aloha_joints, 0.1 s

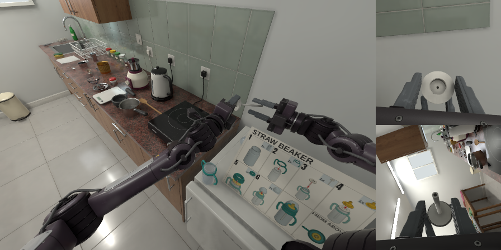R joints 98 111 -116 115 9 30 0, 508 -383 365, 82 57 -2, -14 17 -98, 36. L joints 51 -1 -72 88 7 -27 -56, 530 -309 374, 60 -80 -1, -13 -11 98, 48. Torso joints 833. Base. Camera 136 -26 699, 70 -20 -68, -27 -96 0
[0.889, -0.024, -1.253, 1.539, 0.126, -0.478, -0.975, 0.44, 1.704, 1.929, -2.021, 1.999, 0.152, 0.532, 0.001, 0.33, 0.833, 0.000, 0.000, 0.000]

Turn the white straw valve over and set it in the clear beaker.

[0.889, -0.024, -1.254, 1.539, 0.127, -0.479, -0.975, 0.35, 1.675, 2.003, -1.990, 2.012, 0.133, 0.594, -0.010, 0.33, 0.833, 0.000, 0.000, 0.000]
